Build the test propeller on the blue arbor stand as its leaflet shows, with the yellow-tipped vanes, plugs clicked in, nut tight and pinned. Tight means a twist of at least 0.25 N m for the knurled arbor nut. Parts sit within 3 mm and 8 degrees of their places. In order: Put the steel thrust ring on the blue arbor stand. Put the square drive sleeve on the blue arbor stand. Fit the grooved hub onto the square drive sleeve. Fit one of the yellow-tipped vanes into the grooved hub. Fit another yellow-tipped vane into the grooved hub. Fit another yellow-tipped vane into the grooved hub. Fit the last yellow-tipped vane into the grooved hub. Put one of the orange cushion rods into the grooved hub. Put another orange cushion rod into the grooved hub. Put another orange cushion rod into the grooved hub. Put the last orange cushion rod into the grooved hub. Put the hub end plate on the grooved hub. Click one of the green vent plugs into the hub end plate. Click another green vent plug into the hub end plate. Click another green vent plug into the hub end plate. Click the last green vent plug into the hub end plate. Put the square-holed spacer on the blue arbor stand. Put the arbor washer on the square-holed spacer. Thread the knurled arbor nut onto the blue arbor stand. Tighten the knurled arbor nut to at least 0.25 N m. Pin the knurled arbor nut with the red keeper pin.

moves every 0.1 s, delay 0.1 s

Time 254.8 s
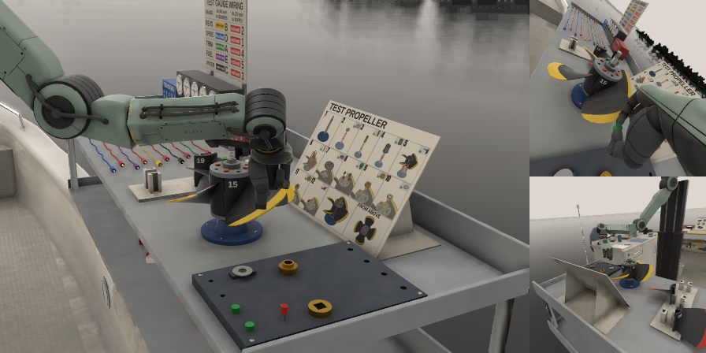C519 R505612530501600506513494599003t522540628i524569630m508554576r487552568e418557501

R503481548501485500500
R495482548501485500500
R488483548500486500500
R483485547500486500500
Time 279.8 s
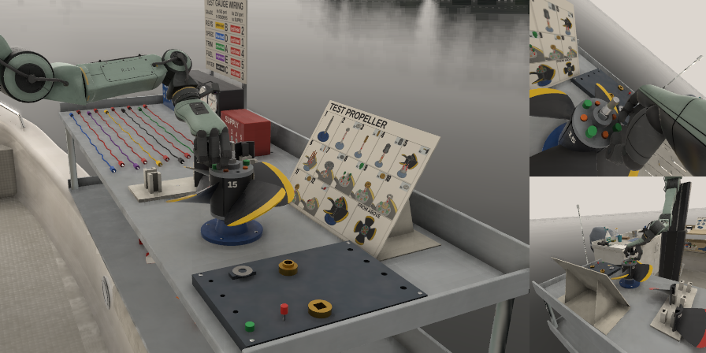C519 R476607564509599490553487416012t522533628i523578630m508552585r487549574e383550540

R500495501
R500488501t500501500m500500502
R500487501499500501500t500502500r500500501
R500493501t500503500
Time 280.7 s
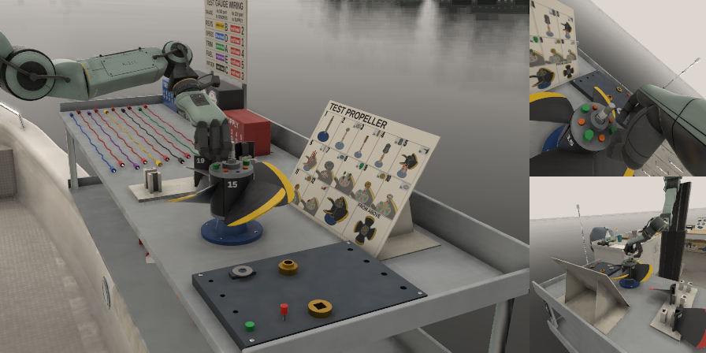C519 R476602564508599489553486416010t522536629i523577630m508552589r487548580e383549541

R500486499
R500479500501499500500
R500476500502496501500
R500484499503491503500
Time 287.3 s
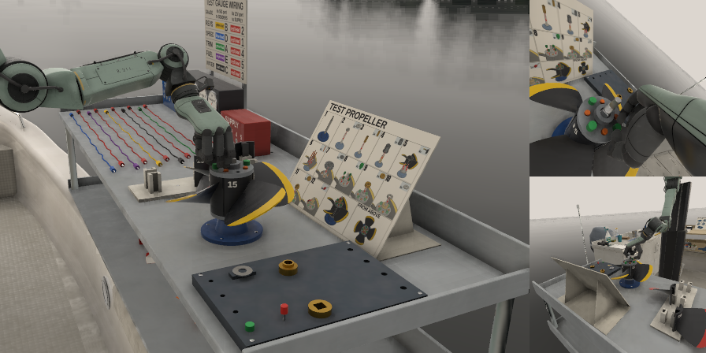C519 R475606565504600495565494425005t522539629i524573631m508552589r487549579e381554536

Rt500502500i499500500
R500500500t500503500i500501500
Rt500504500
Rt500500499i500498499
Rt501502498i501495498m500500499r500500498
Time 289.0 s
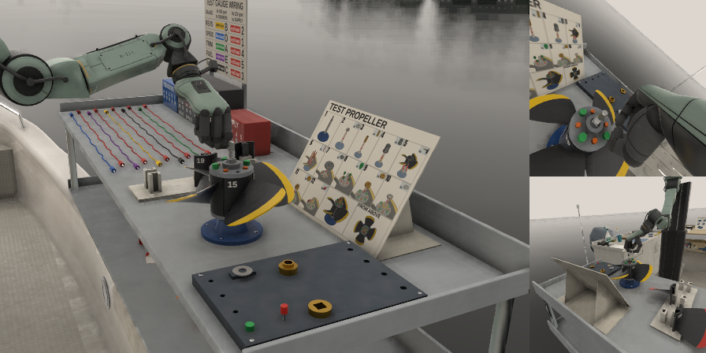C519 R476595564504600495559494420000t522544628i525566631m508552587r487549577e383552538

Rt500505500
Rt501503499i501497498m500501500
R500504500t501506497i501493496m500500496r500500496
R501509500t501502499i501497498
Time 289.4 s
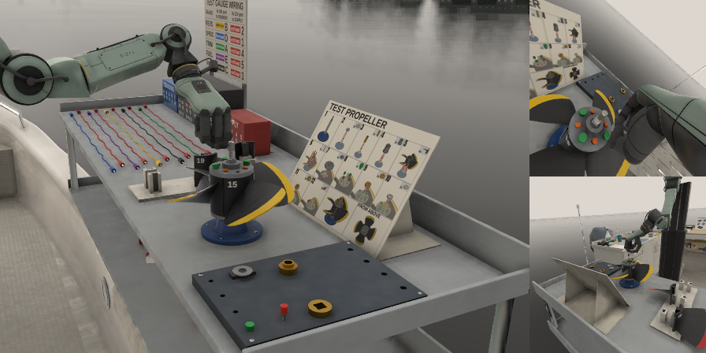C519 R476595564504600495559494420000t522548629i525563631m508552589r487549580e383551538

R501515500m500500496
R501517499m500500496r500500497
R500515499t500501499r500501497
R500510499m500500498
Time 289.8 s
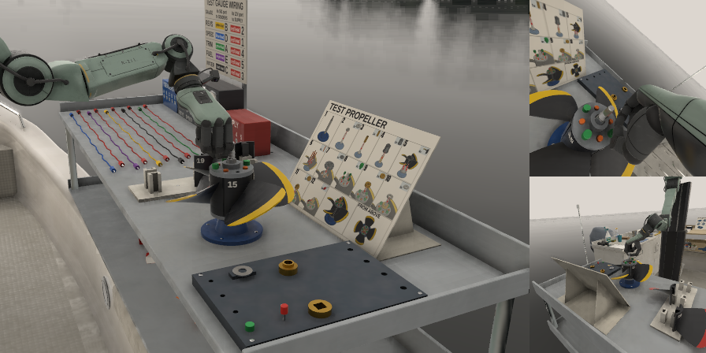C519 R476602564504600495559494420000t522548629i526563631m508552584r487549575e383551538

R500508500
R500507500i500498499
R500506500
R500506500t500501499
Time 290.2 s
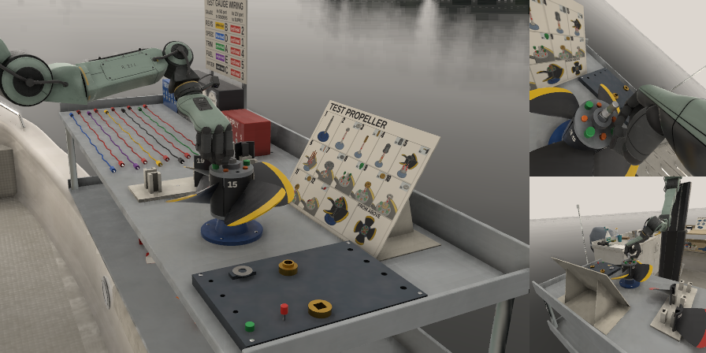C519 R476605564504600495559494420000t522547628i526562630m508552583r487550573e383552538

R499506500t501508496i501493496
Rt503515492i503486491m500501499
Rt503520488i504481487m500501497r500501497
Rt504520488m500500496
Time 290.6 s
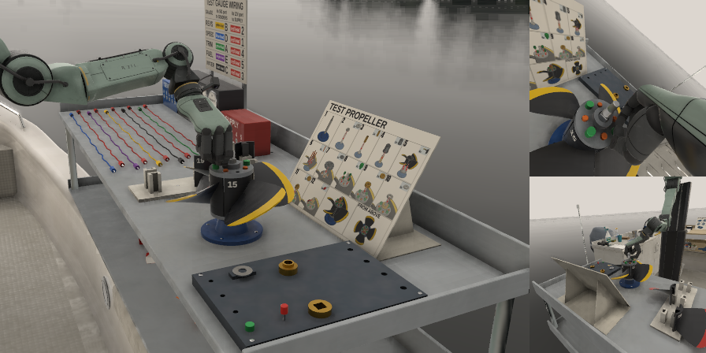C519 R476605564504600495559494419000t522548627i526561629m508553582r487550573e383552538

Ri504482489m500500498
R500502500500500500500t503513492i503489493m500500501r500499501
R500500500t501499498i500504499m500501504r500498505
R500498500t500488502i498515501m500500505r500499507
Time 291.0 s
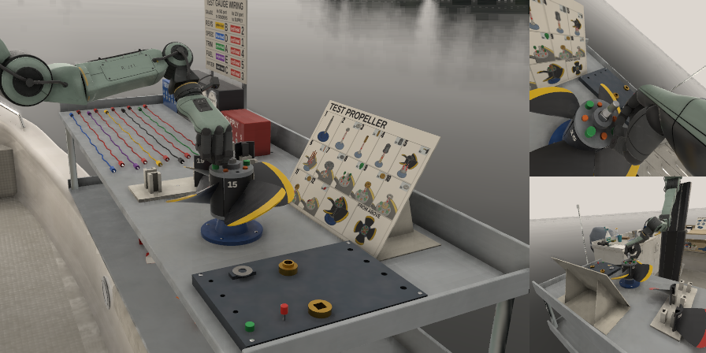C519 R476605564504600496559494419000t522548628i526561629m508553580r487550571e383552538

R500497500t500486502i498517502r500499507
R500492500m500500503r500500505
R499486499m500500503
R500475500t500498500m500500505
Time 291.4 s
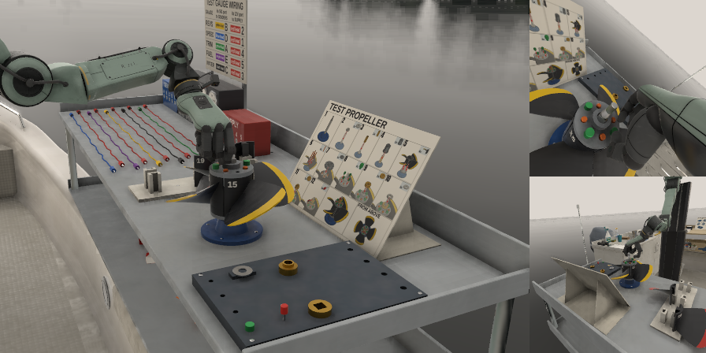C519 R476603564504600495559494420011t522535629i524578631m508553585r487549579e383552538

R500466500
R501460498
R501461494500499500500
R504479478500496500500
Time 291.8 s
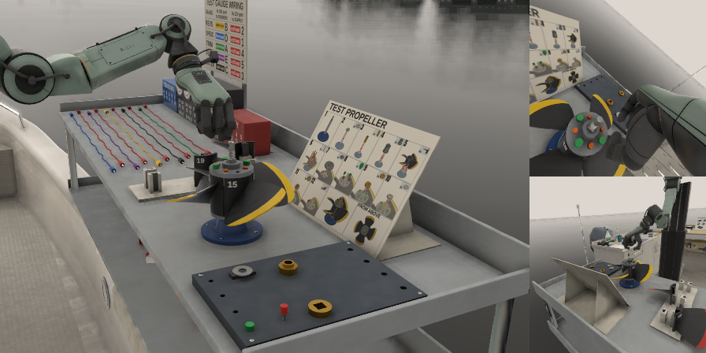C519 R476588564505600496559494420013t522534629i524579631m508553589r487549580e384551538

R508502461499494501500
R510517452499493501500
R510521451500492500500
R509522452500492500500
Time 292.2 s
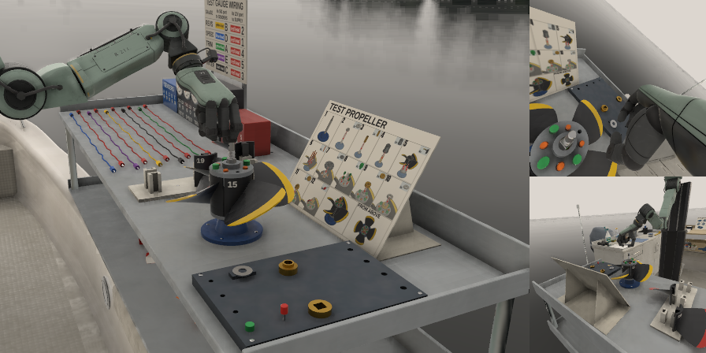C519 R480588547504600496567494426013t522534629i524579631m508553589r487549580e383556530

R509522454500492500500
R509522454500492499500
R509522453500493499500
R510522452500493499500
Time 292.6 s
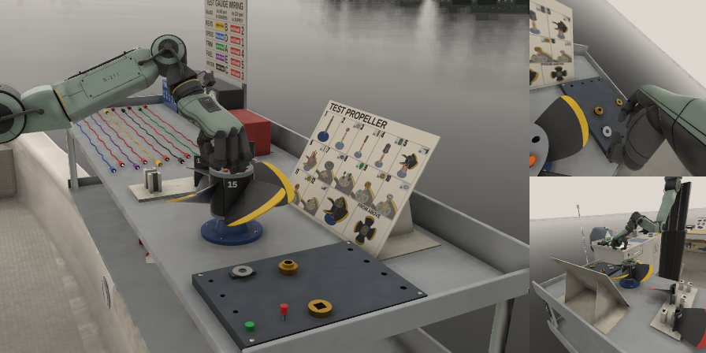C519 R484598526505600497575494435013t522534629i524579631m508553589r487549580e379564516

R510522452500492500500
R509522453500492500500
R509522454500492499500
R509522453500493499500
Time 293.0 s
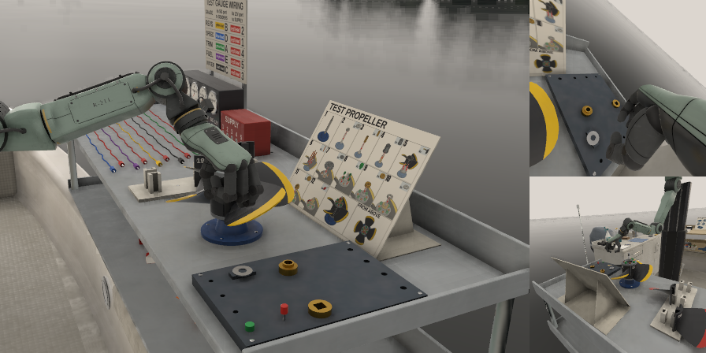C519 R488608505504600497583495444013t522534629i524579631m508553589r487549580e376568505

R510522453500493499500
R510522453500492499500
R509522453499492499500
R509522453499493499500
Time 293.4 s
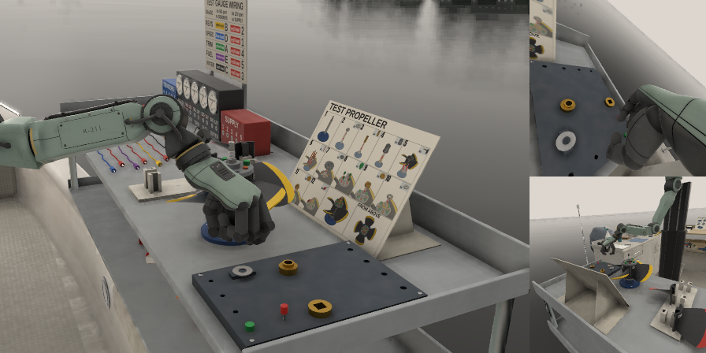C519 R493617485505600498589494454013t522534629i524579631m508553589r487549580e375569496

R510522453500493499500
R510524455500493499500
R509526459500493499500
R505529473
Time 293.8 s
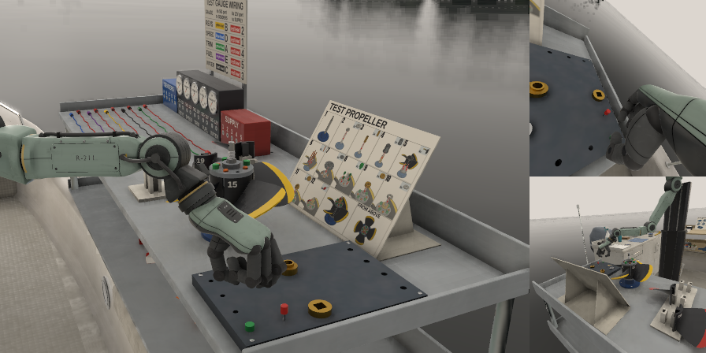C519 R497628464505600498593494465013t522534629i524579631m508553589r487549580e379567486

R503530488500498499500
R501526497
R500518501
R499512502
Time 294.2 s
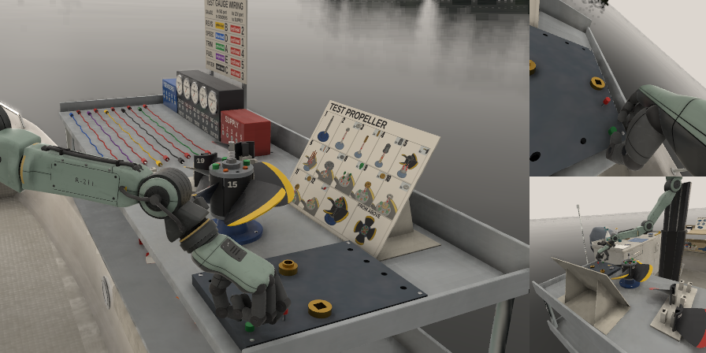C519 R498640459506600498594494468013t522534629i524579631m508553589r487549580e383564482

R500508501
R500505500
hold
hold
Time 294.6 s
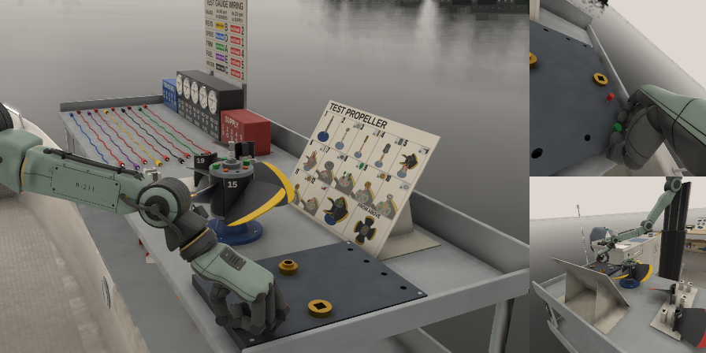C519 R498643459506600498594493468013t522534629i524579631m508553589r487549580e384563482

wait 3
Rt500503500i500497500
Rt500505500i500495500
Ri500495500
Ri500495500
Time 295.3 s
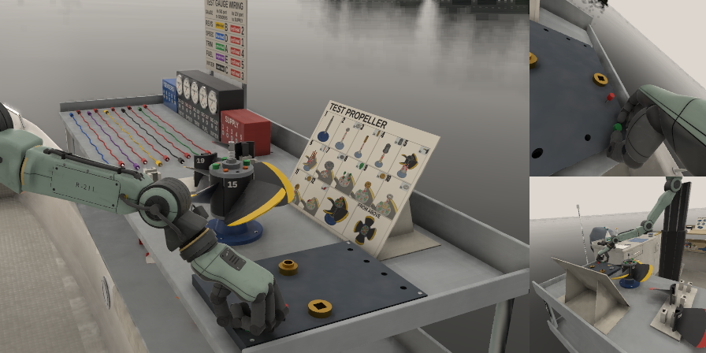C519 R498643459506600498594493468008t522537629i524575631m508553589r487549580e384563482

Ri501495500
Rt500501500i501495500
Rt500499500i500499500
Rt500501498i500498498r500500499
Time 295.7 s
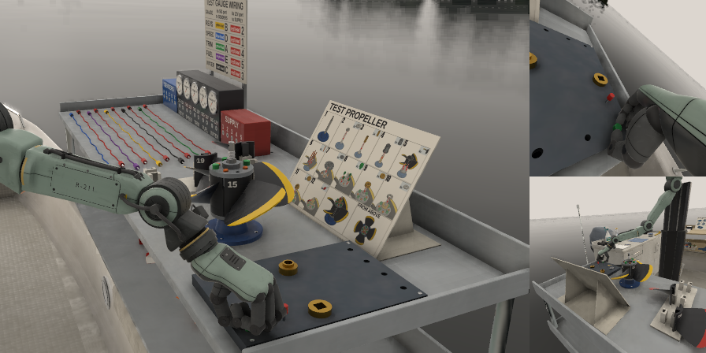C519 R498643459506600498594493468004t522539629i524571631m508553589r487549580e384563482

Rt501504497i501495497m500500496r500500496
Rt501508496i501492496
R500499500t501507497i501493497m500500496r500500496
R500497500t501508497i501492497m500500496r500500497
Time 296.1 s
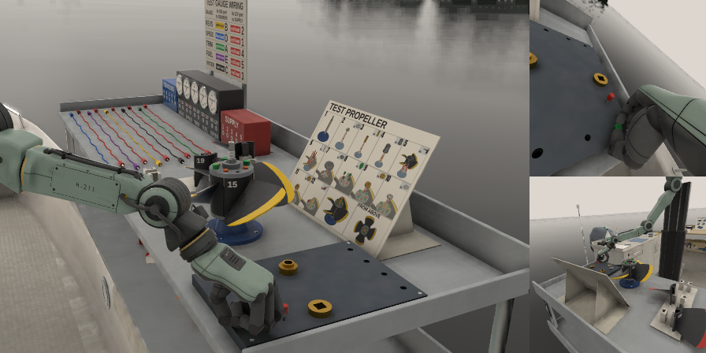C519 R498643459506600498594493468003t522540628i524569630m508553586r487549576e384563482

R500494500m500500496r500500497
R500489500t501508497m500500496r500500497
R500482502m500500496r500501497
R499474505500499501500
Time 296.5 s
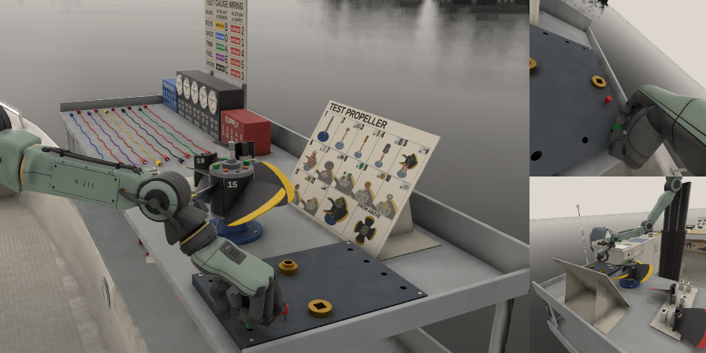C519 R498639459506600498594493468002t522540628i524569630m508553581r487549572e383564482

R498470515500497501500m500500497r500501497
R498473532500493500500m500501497r500501497
R497478545500490500500
R496481551500488501500
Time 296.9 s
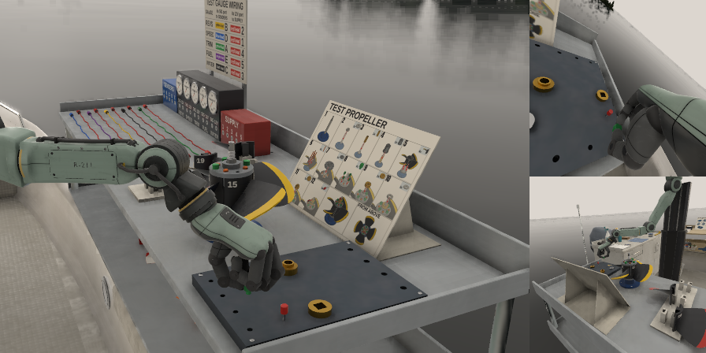C519 R497627469507600498597493475003t522540628i524569630m508554577r487550569e379567485

R495482552500488501500m500500499r499501499
R495483553500488500500
R496483553501488500500
R496483552501488501500
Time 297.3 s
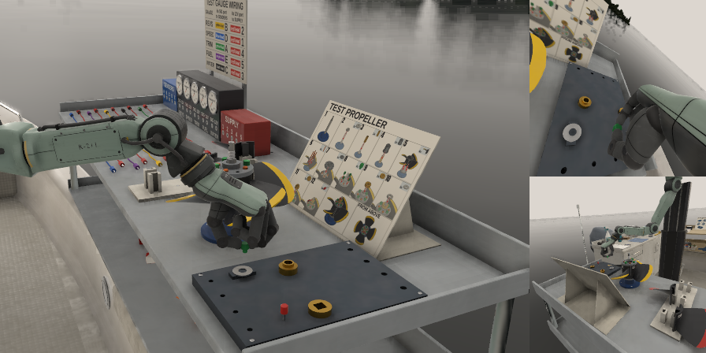C519 R495619492507600499599493492003t522540628i524569630m508554576r486551567e375569492

R496483552500488501500
R496482552500488500500
R496482552501488500500
R496482552501488501500
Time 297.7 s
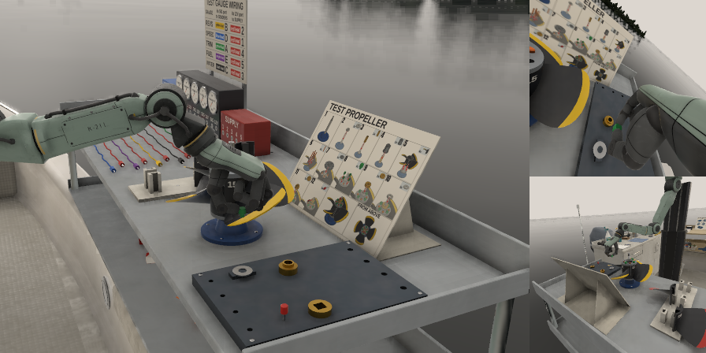C519 R494611514507600500599493510003t522540628i524569630m508554576r486552567e375569498

R496483552501488501500
R496483551501489500500
R496482552501489500500
R496482552500488500500
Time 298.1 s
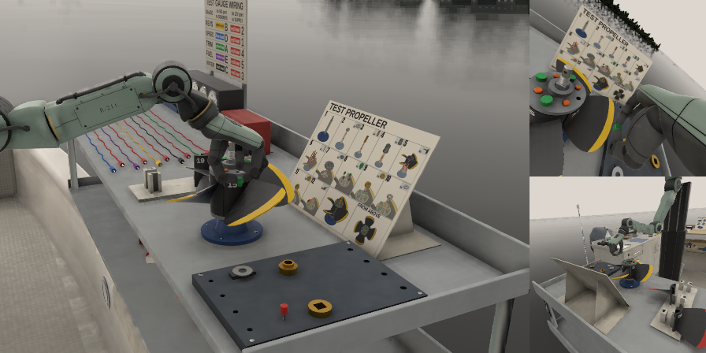C519 R492604537506600501596494527003t522540628i524569630m508554576r486552567e378567505

R496486549500489500500
R496497543501490501500
R497506531501493500500
R499511515
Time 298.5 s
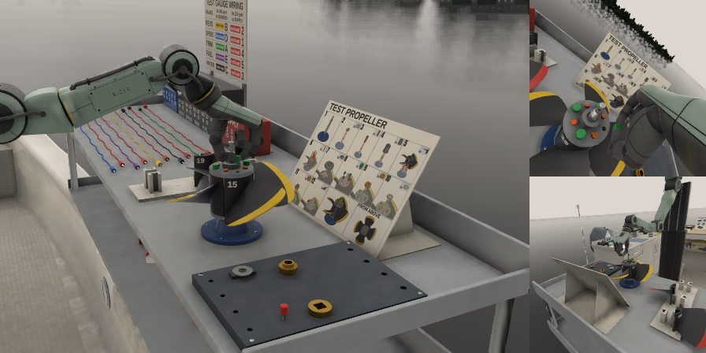C519 R490600558505600502590494542003t522540628i524569630m508554576r486552567e382563512

R500511503501499500500
R500506499
R500502499
hold
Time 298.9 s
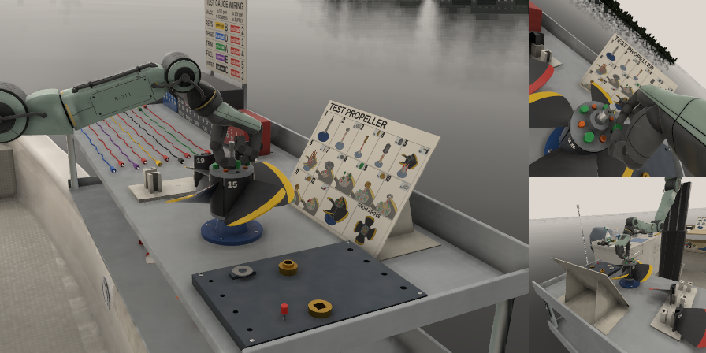C519 R490604560506600503590494544003t522540628i524569630m508554576r486552567e381563514

hold
hold
hold
R500502500
R500504500
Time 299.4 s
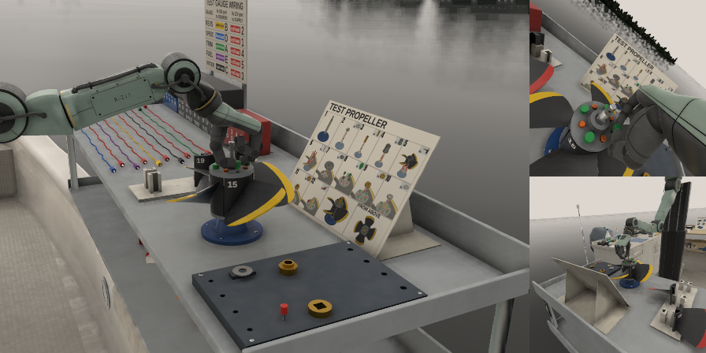C519 R490604560506600503590494544003t522540628i524569630m508554576r486552567e381563514

R500505500501500501500
R500504500
R500502500500500500500
hold
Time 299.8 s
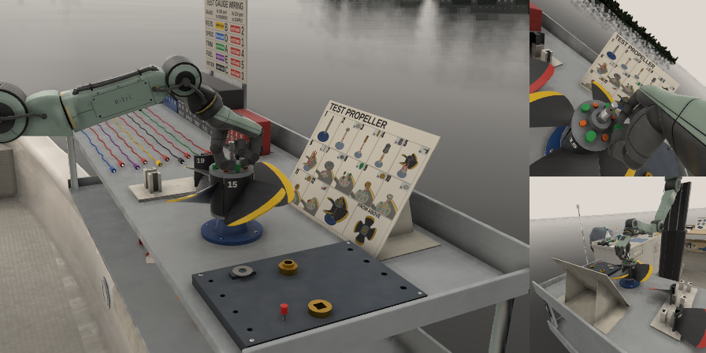C519 R490606560505600504590494544003t522540628i524569630m508554576r486552567e381563513

hold
hold
hold
hold
R500503500500500499500t503513495i503487493m500500501r500500501
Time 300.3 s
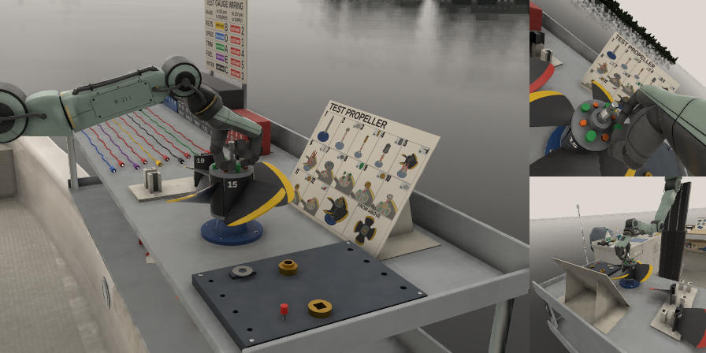C519 R490606560505600504590494544003t522540628i524569630m508554576r486552567e381563513

R500506500t504520490i504481488
R500508500501500497500t504521490
R499511500502500496500i503480488
R499513500502500497500m500500499r500500499
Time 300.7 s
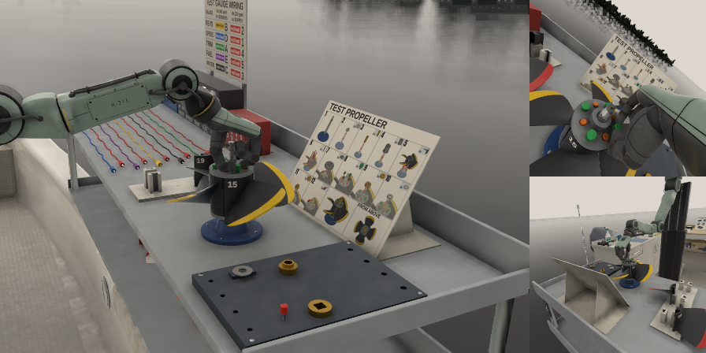C519 R490606560509599505589490544003t522540628i525569630m508554576r486552568e380564513

R500514500501500498500
R500513500500500499500
Rt502521489
hold
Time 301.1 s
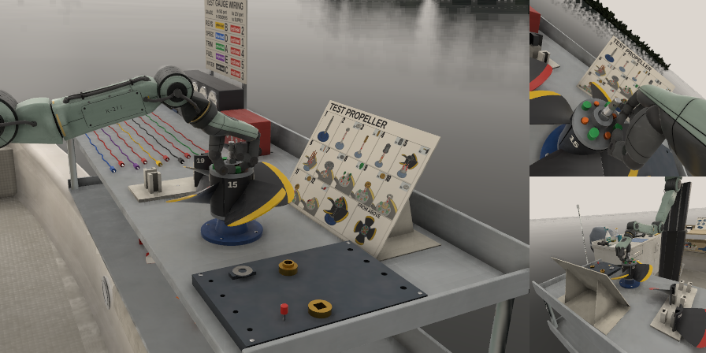C519 R490607560512599507589486543003t522540628i524569630m508554576r486552567e378566512

hold
hold
R500504500500500500500t501511496i502489495
R499500500t501500500i500499500
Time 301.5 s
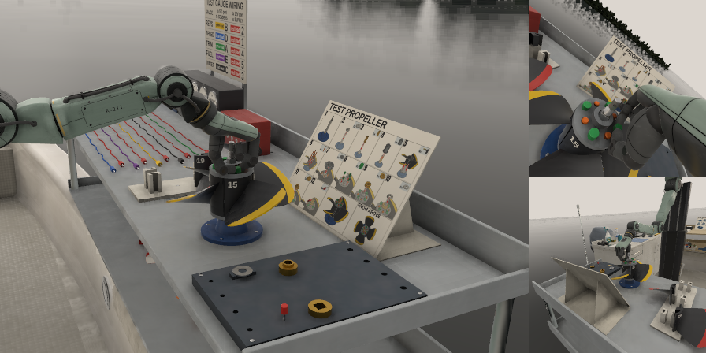C519 R490607560512599507589486543003t522540628i524569630m508554576r486552567e378566512

R500498499t500499500i500501500
R500497499
R500494499t500499499i500501499
R500489500t500499499i500501499
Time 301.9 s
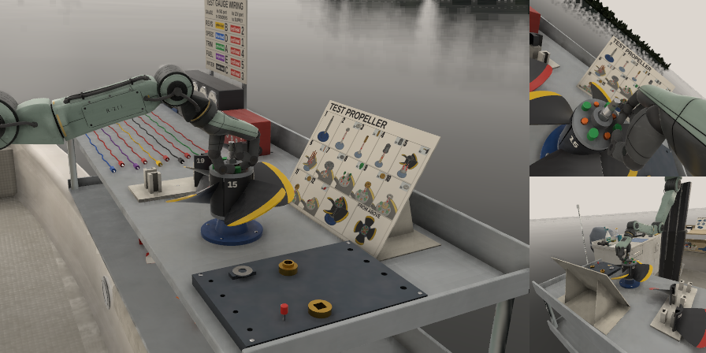C519 R490607560512599507589486543005t522538628i524570631m508554576r486552567e377566512

R500481500t500495500i499505500m500500501r500500501
R500474501i499507500m500499506r500498505
R500471500t500498501m500498509r501497508
R500472500m500498509r501497508
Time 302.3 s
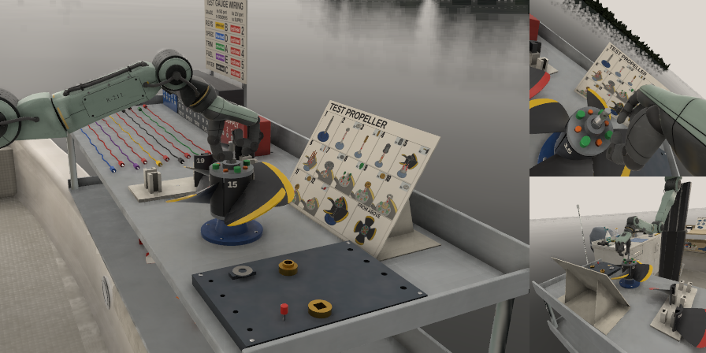C519 R490597560512599507589486543012t522534628i524576630m508553579r486550570e378566512

R500479500m500500507r500499507
R500487500m500501505
R500494500
Rr500500501
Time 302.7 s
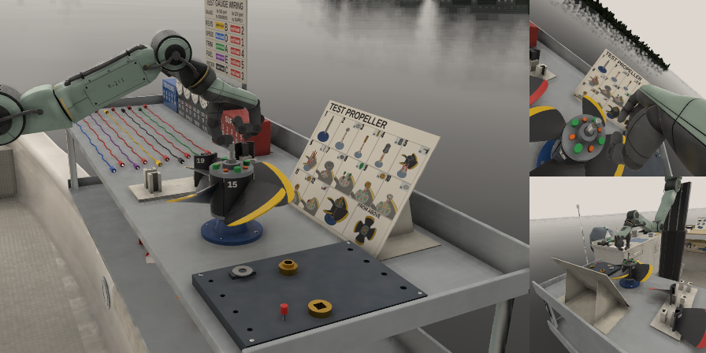C519 R490589560512599507589486543012t522535628i523577630m508552588r486548579e380564513

Rm500500501
hold
B501500500
B508500500
B520500500
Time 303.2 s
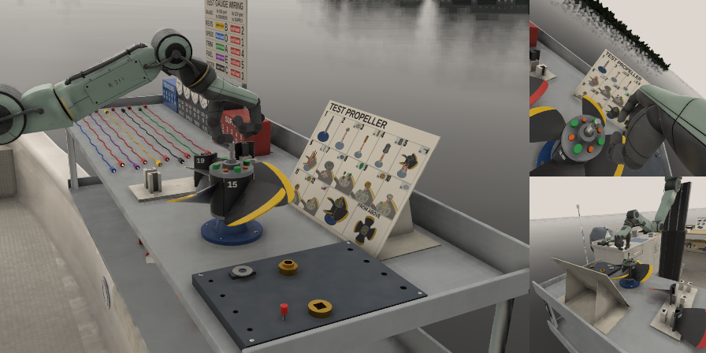C519 R490589560512599507589486543012t522535628i523577630m508552589r486548579e381564513

B533500499
B543500499
B549500499
B550500499
